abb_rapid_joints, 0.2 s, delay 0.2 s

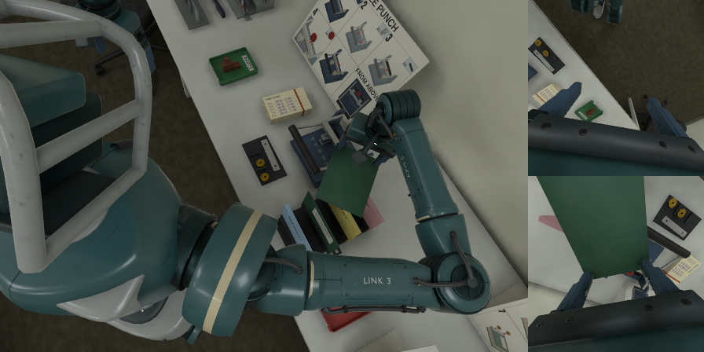R joints 80 73 -78 108 -93 90 36, 430 -359 1036, 6 2 -100, 2 100 2, 84. L joints 101 52 -80 120 106 -103 70, 368 196 1148, 0 0 -100, 0 100 0, 110. Torso joints 464. Base. Camera 0 -251 1745, 37 10 -93, 39 -92 5
T_ROB_R: MoveAbsJ [80.4,72.5,-77.9,108.0,-92.8,90.2,36.3], vmax, fine, tool0;
T_ROB_R: g_MoveTo 84.3;
T_ROB_L: MoveAbsJ [101.3,52.4,-79.6,119.9,106.0,-103.1,70.0], vmax, fine, tool0;
T_ROB_L: g_MoveTo 110.0;
Set_torso [464.1];
Set_base [0.0,0.0,0.0];

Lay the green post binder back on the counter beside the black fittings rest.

T_ROB_R: MoveAbsJ [80.5,72.5,-77.9,107.8,-92.7,90.3,36.2], vmax, fine, tool0;
T_ROB_R: g_MoveTo 74.3;
Set_base [-7.6,63.8,-5.6];
